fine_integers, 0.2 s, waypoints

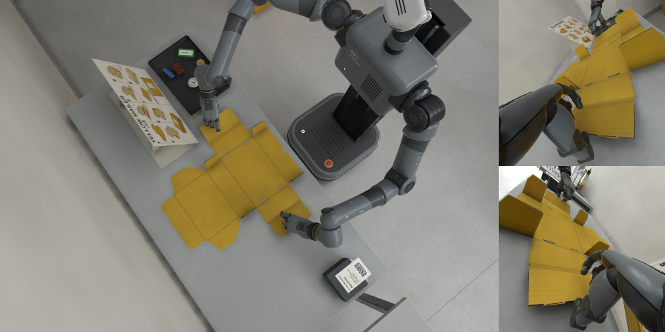R 599 -265 33, 8 11 -99, 53 84 13, 28, tips 16 15 108, 27 76 109, 6 44 75, -13 40 67. L 593 257 34, 10 -10 -99, -54 83 -14, 28, tips 16 -16 108, 27 -76 109, 6 -44 74, -13 -40 66. Base. Camera 792 248 1511, -13 -18 -97, -81 58 0
59931,-26521,3264,8685,29686,1956,2833,1582,1496,10825,2663,7590,10913,560,4368,7473,-1309,4002,6652,59330,25732,3390,-8812,29393,-1903,2768,1607,-1564,10794,2665,-7601,10878,560,-4362,7448,-1309,-4001,6639,0,0,0

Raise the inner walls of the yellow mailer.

59769,-23324,5264,8969,30332,-1301,2324,2076,1940,10650,2661,7504,10923,560,4369,7483,-1327,4020,6587,59492,22535,5390,-9100,30105,1207,2385,2107,-1964,10594,2633,-7608,10873,560,-4363,7458,-1327,-4019,6574,-2,-2,0
